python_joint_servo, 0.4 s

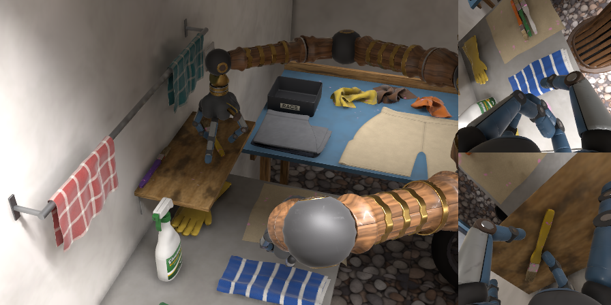R joints 37 81 -86 75 79 -91 33, 818 -253 1129, 1 0 -100, 100 9 1, 56, tips 0 -38 170, 146 0 157, 0 37 169, -146 0 157. L joints 56 109 -125 138 67 -25 106, 487 141 1099, 14 -45 -88, -95 -30 0, 38, tips 0 30 175, -27 0 110, 0 -27 179, 12 0 139. Torso joints 505. Base. Camera 279 1205 2206, 27 -76 -59, -95 -32 -1
right.servo_j([0.648, 1.406, -1.501, 1.314, 1.387, -1.584, 0.569])
right.gripper.move(0.056)
right.move_thumb(0.000, -0.038, 0.170)
right.move_index(0.146, 0.000, 0.157)
right.move_middle(0.000, 0.037, 0.169)
right.move_ring(-0.146, 0.000, 0.157)
left.servo_j([0.979, 1.909, -2.183, 2.414, 1.165, -0.432, 1.852])
left.gripper.move(0.038)
left.move_thumb(0.000, 0.030, 0.175)
left.move_index(-0.027, 0.000, 0.110)
left.move_middle(0.000, -0.027, 0.179)
left.move_ring(0.012, 0.000, 0.139)
torso.move(0.505)
base.move(0.000, 0.000, 0.000)

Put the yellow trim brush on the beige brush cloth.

right.servo_j([0.630, 1.413, -1.502, 1.255, 1.397, -1.578, 0.305])
right.gripper.move(0.036)
right.move_thumb(0.000, -0.028, 0.163)
right.move_index(0.147, 0.000, 0.157)
right.move_middle(0.000, 0.026, 0.162)
left.move_index(-0.026, 0.000, 0.114)
left.move_middle(0.000, -0.028, 0.179)
left.move_ring(0.018, 0.000, 0.129)
